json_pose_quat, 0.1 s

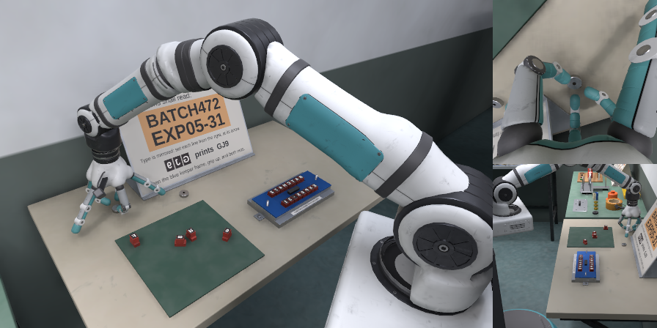R 738 -58 10, 0 0 -100, 93 -38 0, 32, tips 0 -24 132, 113 -37 129, 14 19 133, -14 20 132, -112 -36 129. Camera 174 427 604, 33 -77 -55, -90 -43 6
{"arm": {"position": [0.738, -0.058, 0.010], "rotation": [0.001, 0.830, 0.558, -0.001], "gripper": 0.032, "thumb": [0.000, -0.024, 0.132], "index": [0.113, -0.037, 0.129], "middle": [0.014, 0.019, 0.133], "ring": [-0.014, 0.020, 0.132], "little": [-0.112, -0.036, 0.129]}}

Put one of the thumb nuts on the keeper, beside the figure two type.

{"arm": {"position": [0.737, -0.058, 0.000], "thumb": [0.000, -0.024, 0.133], "middle": [0.014, 0.020, 0.133], "ring": [-0.013, 0.020, 0.133]}}
